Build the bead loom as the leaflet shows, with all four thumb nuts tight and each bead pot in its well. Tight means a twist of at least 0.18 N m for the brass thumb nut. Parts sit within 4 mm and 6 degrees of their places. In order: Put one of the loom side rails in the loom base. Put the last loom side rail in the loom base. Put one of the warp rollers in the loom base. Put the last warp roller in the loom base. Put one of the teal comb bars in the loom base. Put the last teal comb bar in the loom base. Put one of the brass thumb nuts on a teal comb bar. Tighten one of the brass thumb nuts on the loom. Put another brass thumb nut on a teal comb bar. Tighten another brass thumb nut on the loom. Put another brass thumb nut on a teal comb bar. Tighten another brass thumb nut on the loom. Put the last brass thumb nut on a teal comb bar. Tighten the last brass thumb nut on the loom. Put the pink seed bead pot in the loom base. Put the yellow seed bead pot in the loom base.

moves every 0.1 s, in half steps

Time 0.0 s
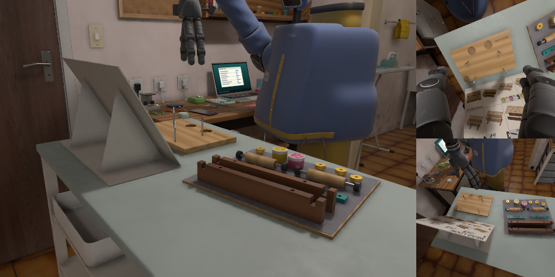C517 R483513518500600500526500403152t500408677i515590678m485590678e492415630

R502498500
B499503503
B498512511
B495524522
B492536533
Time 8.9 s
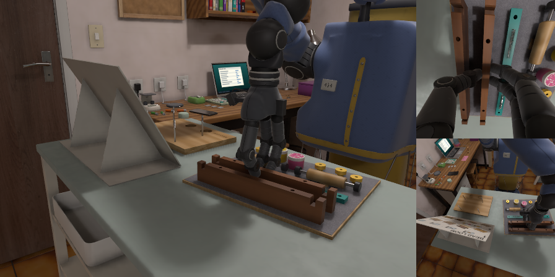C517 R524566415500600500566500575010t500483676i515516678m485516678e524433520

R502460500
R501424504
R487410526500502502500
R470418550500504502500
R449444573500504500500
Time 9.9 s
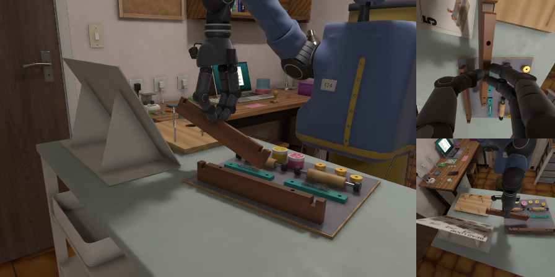C517 R502543446500600499571501571006t500485675i515517678m485512676e509422555

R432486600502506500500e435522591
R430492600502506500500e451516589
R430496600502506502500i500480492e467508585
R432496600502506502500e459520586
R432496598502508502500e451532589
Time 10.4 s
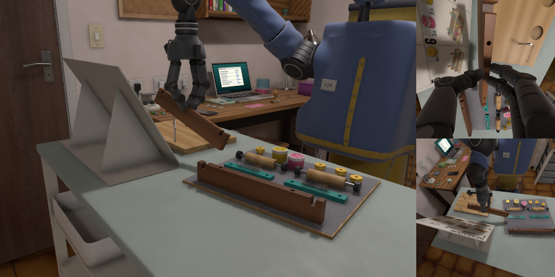C517 R481541476500600499575501566006t500485675i515517678m485512677e495426581

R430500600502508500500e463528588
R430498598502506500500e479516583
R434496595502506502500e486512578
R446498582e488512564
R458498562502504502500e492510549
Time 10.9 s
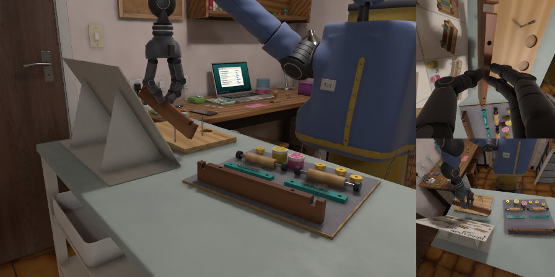C517 R465542499500600499578501563006t500486675i515517679m485512677e489431605

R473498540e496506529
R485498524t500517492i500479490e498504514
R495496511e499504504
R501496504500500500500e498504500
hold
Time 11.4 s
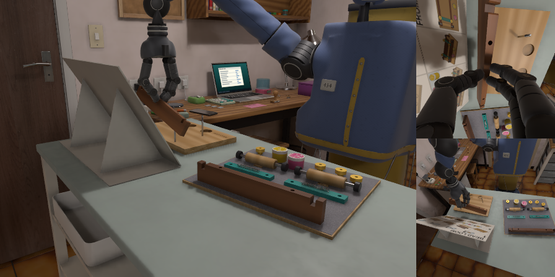C517 R460542505500600499579500561006t500486675i515518679m485512677e489431610

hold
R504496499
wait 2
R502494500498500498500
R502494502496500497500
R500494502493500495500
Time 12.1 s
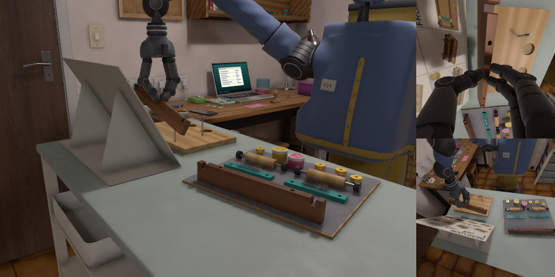C517 R460542505501600497579501561006t500486675i515517679m485512677e488432612

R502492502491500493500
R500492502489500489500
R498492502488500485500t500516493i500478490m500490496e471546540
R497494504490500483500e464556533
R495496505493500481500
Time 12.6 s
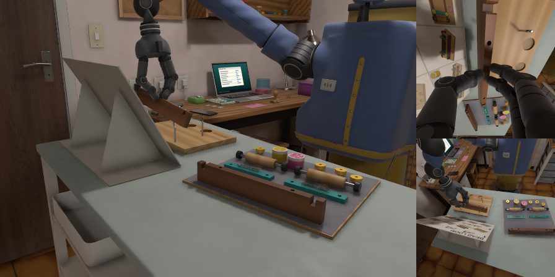C517 R459541506514598488579496561006t500486675i515517678m485512677e483441621

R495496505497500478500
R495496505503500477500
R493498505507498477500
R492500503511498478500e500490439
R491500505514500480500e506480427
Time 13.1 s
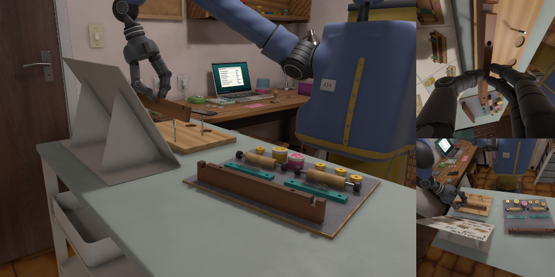C517 R457541507534594493576477561006t500486675i515517678m485512677e480443614

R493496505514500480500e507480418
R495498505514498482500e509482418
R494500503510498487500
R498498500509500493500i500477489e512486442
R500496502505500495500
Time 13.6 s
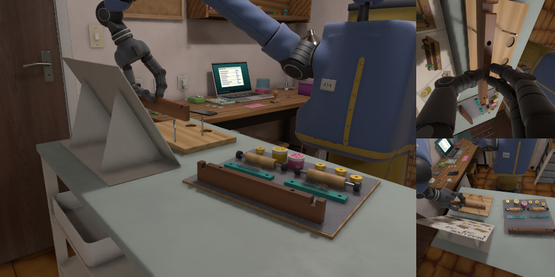C517 R455541508546589502572462558006t500486675i515517678m485512677e483438597

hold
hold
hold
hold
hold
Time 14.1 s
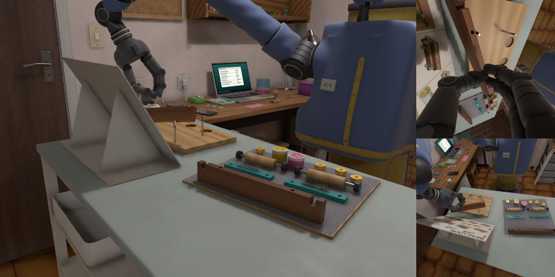C517 R455541509546589503571461558000t500494672i515504673m485507675e484437595

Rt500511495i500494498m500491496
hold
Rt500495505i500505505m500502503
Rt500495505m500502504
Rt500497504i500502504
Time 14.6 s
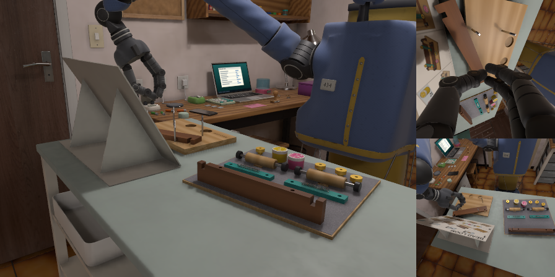C517 R455541509546589503571461558000t500491676i515509677m485508678e484437595

Rt500498501i500502501m500501501
R504500499500498502500t500501499i500500499m500500499
R503508496499490508500t500491500i500509500m500509500
R505516493498482514500t500477501i500521501m500520501
R507522491498476518500t500471501i500521501m500527501
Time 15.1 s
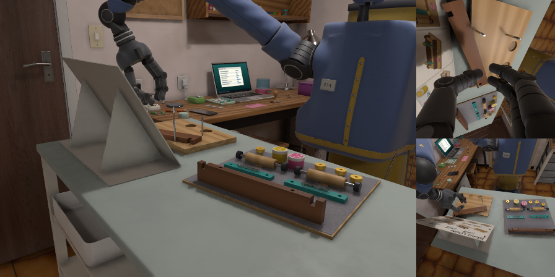C517 R455544508540592506568466565020t500477677i515520678m485519678e485436594

R507524489499472520500t500477500i500522500
R507526489499472522500i500514500m500515500
R505526491501472520500
R505526491503472520500m500504499
R505526489503472520500
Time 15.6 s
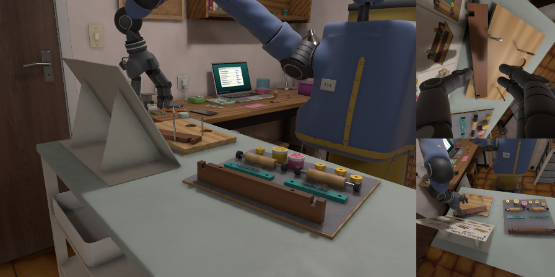C517 R456552505522597514555476580055t500460676i515538678m485538679e488433589

R505522491502476516500e498506482
R505516495504482512500e489518489
R504510497503490508500
R504504497501494506500
hold
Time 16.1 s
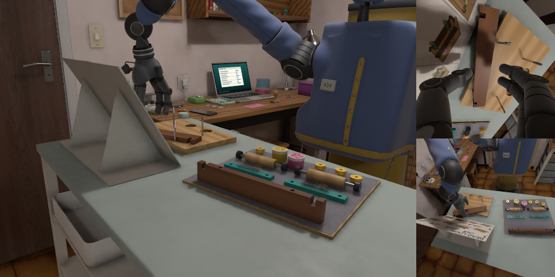C517 R456556504510598518545479587055t500460676i515538678m485539678e488434586

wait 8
R502496500
hold
hold
R504514503507504495500t500498500i500502500m500502500
R505532505515510492500t500497500i500504500m500503500
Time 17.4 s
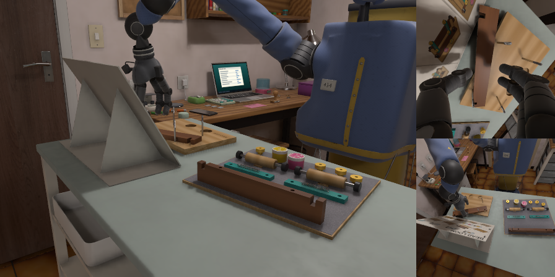C517 R456557505511597520546477586056t500460676i515538678m485539678e487434584

R504544503515508492500
R504542503509504495500
R505534505i500501500
R504522503
R504510501
